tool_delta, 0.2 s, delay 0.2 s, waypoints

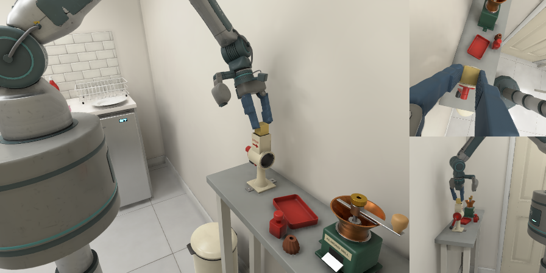R 142 287 745, 19 89 -42, -91 0 -41, 31. Camera 520, -3 39 92, 100 8 0

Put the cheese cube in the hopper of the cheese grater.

R494500510500500500469
